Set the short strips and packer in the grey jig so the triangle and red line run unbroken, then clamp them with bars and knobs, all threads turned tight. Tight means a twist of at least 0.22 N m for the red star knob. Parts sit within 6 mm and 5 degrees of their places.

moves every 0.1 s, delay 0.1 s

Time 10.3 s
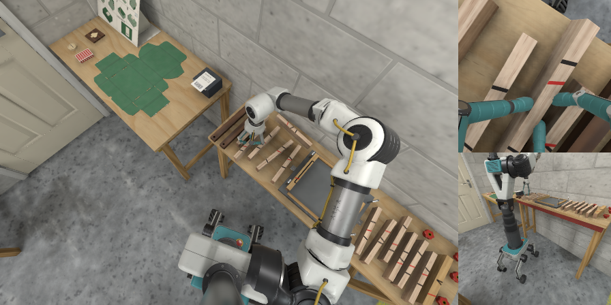C569 R525735353500600500426500567026t500492698i519517700m482517700e575614297 E520569

hold
hold
R499486499
R499472499
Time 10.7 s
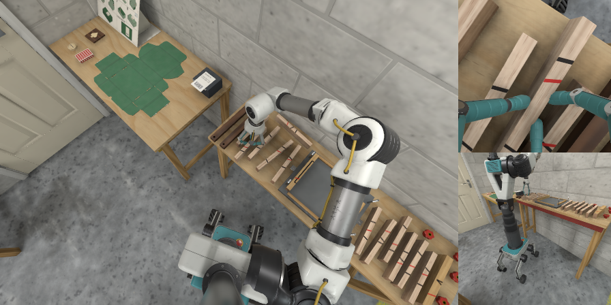C569 R525735353500600500426500567025t500488698i518513700m482513700e575614297 E520569

R499457499
R499450499
R503448497500500501500
R509450493501500502500
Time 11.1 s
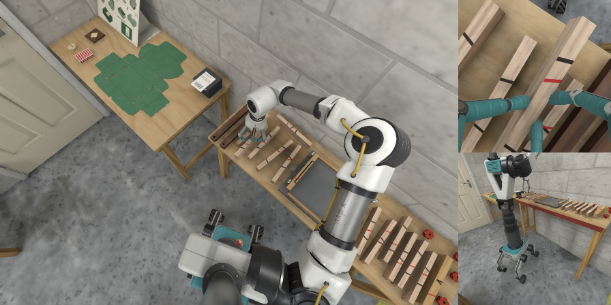C569 R525723353500600500426500567025t500488698i518513700m482513700e576608293 E520569

R524461482503500504500
R538475472504501506500
R548488465505501508500
R553495463505501509500
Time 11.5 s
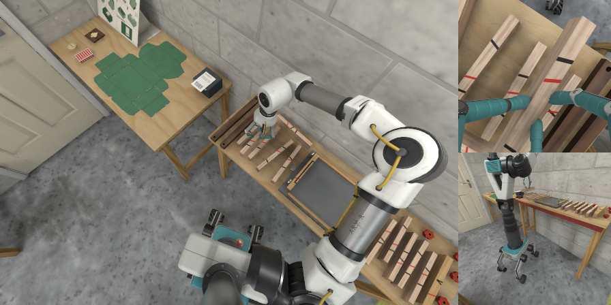C569 R532709348496600503426495567025t500488698i518513700m482513700e587600282 E520569

R553498462506501509500
R552499461506501508500e567522438
R551500460506500508500e570539434
R551500461505500509500e570557430
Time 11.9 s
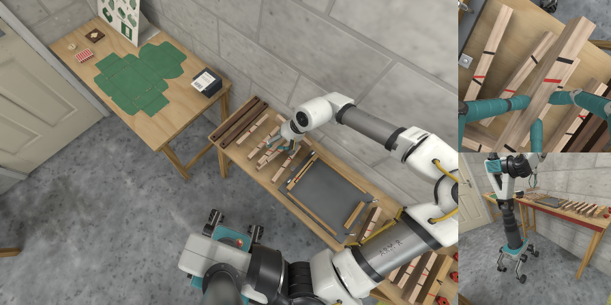C569 R552708334484598512429480567025t500488699i518513700m482513700e616606255 E520569

R553500462505501509500e565570424
R553500462505501508500e554577421
R554499462506501508500e539573418
R553500462505501508500e525564419
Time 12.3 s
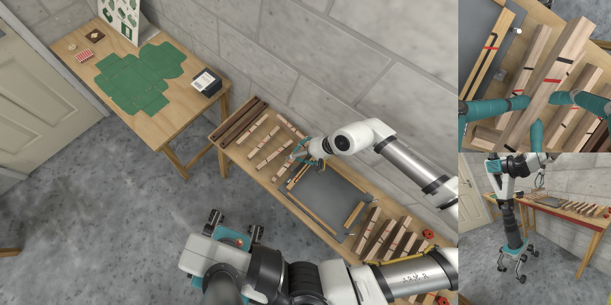C569 R567708323474595518431469566025t500488699i518513700m482513700e633625236 E520569

R551504463505501508500e514560423
R545511466505501508500
R531523477
R515531488502501503500
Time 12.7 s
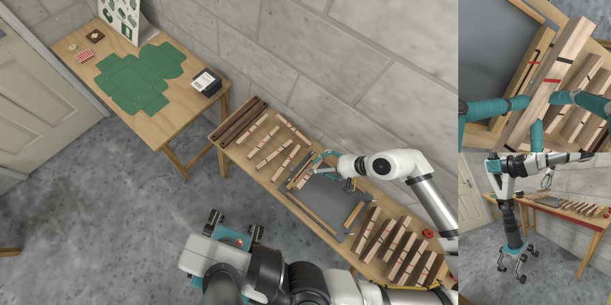C569 R585710311465590525436457564025t500488699i518513700m482513700e639647209 E520569

R502534498501500501500
R496530502
R495518502
hold
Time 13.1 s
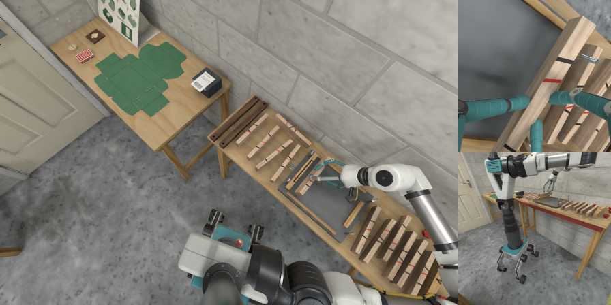C569 R588722309462588527438454563025t500488699i518513700m482513700e638653204 E520569

hold
hold
R497505502499500499500
R496511504
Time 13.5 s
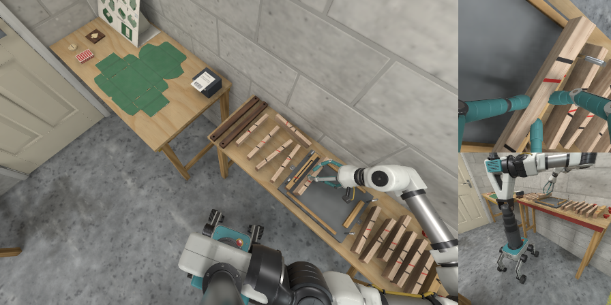C569 R588724309462589527438454563025t500488699i518513700m482513700e639653204 E520569

R496513505499500499500
R498510504
R499505503
R500502503
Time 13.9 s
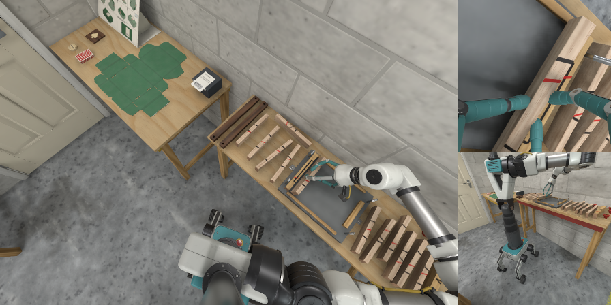C569 R587728311463589526437455564025t500488699i518513700m482513700e639652207 E520569

R499501502501500499500
R498501500502500498500
R497502498503500497500
R496503498504500496500
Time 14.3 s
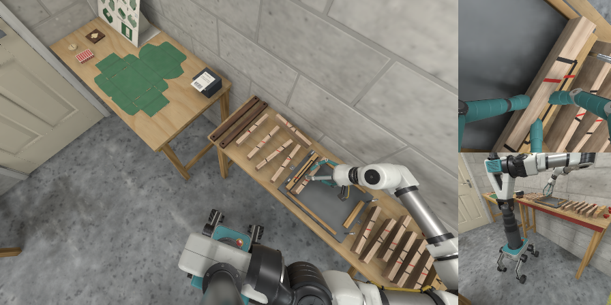C569 R587729312464589527436455563025t500488699i518513700m482513700e639652208 E520569

R495503498
R495502500502500498500
R495501501
R496500501
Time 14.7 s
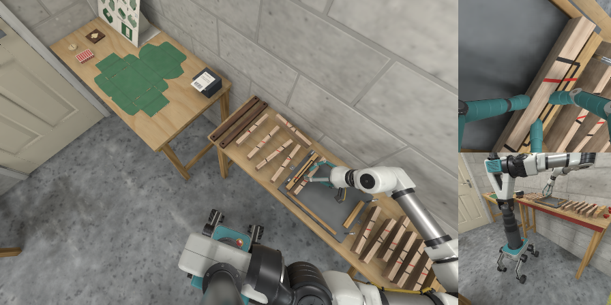C569 R586731312467589530435455562025t500488699i518513700m482513700e639653207 E520569

hold
R498499500
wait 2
Rt500515495i499498500m500498500
Rt500499500i499500500m500500501
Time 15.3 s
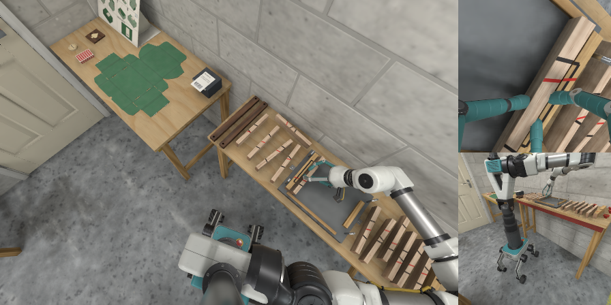C569 R586731312467589530435455562025t500488699i518513700m482513700e639653208 E520569

Ri501500500m499500500
Rt500497500i501498499m499498499
R498497499t500498500i502499499m498499499
R498496499t500498500i503500500m497500500
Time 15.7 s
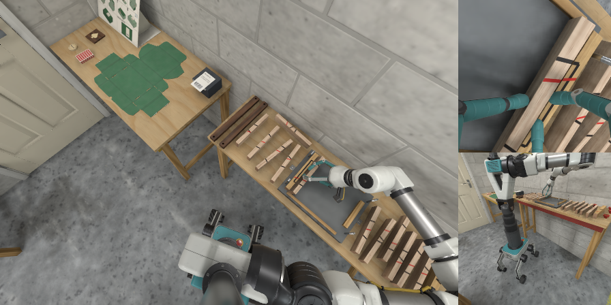C569 R586731312467589530435455562029t500485699i519514700m481514700e639653208 E520569

R498493500t500493500i504501500m496501500
R498490500t500492500i503500500m497500500
R501480497t500495500i501499499m499499499
R507472493500500499500i498498500m502498500
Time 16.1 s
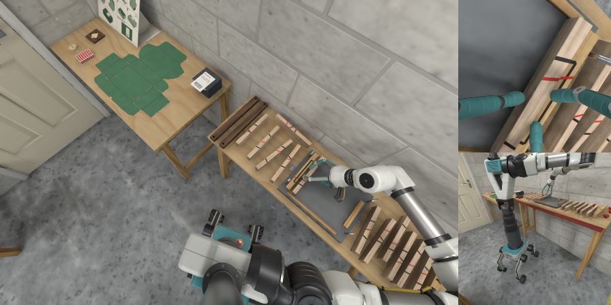C569 R586729312467589530435455562039t500477699i523515700m477515700e639652207 E520569

R519469483499500498500i497498500m503498500
R531472474497500496500m502498500
R541482466495499495500
R547490462494499494500
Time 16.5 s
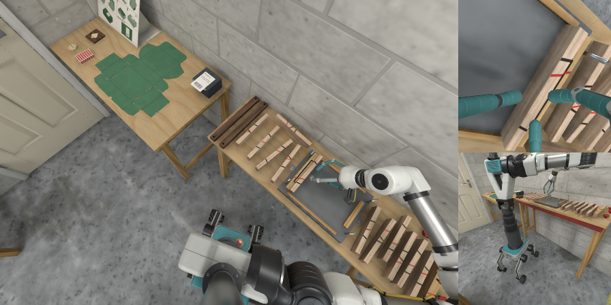C569 R594719306470591529434458562035t500476699i520512700m479512700e638655198 E520569

R549496460494499493500
R550498460493500493500
R550498460493500492500e490517474
R550498460493500493500e491518477
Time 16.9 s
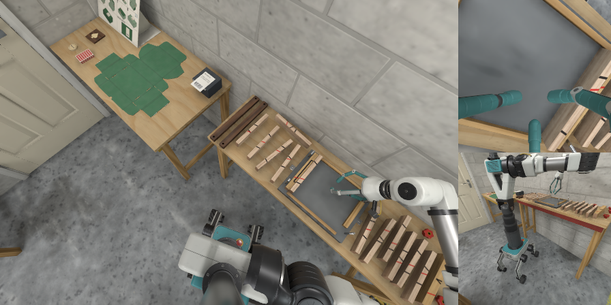C569 R610718294476594523431467564034t500476699i520512700m479512700e635659189 E520569

R550498460494499493500
R550498460493499493500
R550498460493499492500
R550498461493500492500e492511484
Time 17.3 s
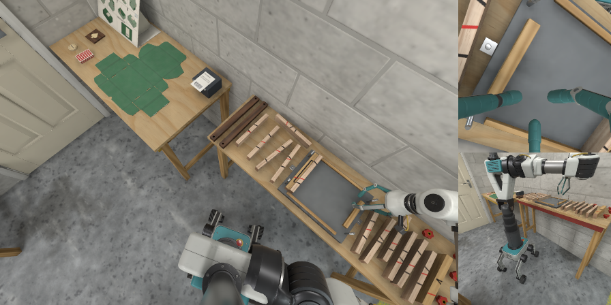C569 R628718279483597516428477566034t500476699i520512700m479512700e632665181 E520569

R550499460493500492500e493510487
R550499460494500493500e493509488
R549499460494499493500e494507490
R548501461494499493500e495505492
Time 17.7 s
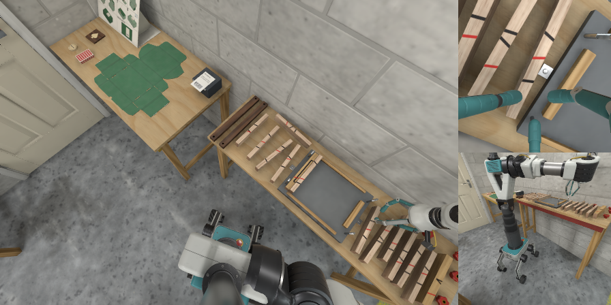C569 R649718263492599507426489567034t500476699i520512700m479512700e628669175 E520569

R542512466494499493500
R534523473495500494500
R520531483
R509530491
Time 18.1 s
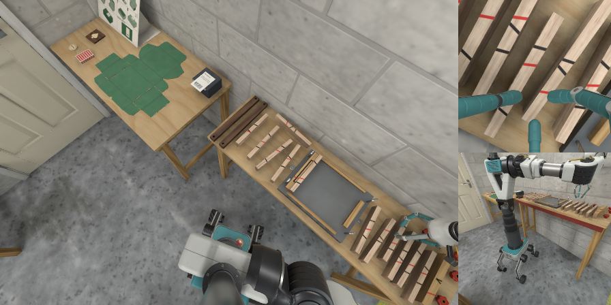C569 R664724251499600501425498567034t500476699i520512700m479512700e627671172 E520569

R502520497
hold
hold
hold
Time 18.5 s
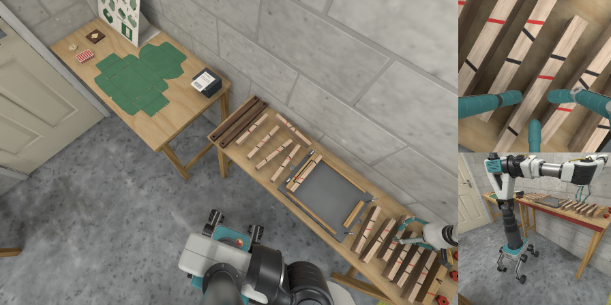C569 R666731250500600500425500567034t500476699i520512700m479512700e626671171 E520569

hold
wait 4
R497503499
R495507498e498505498
R495511498e498505498
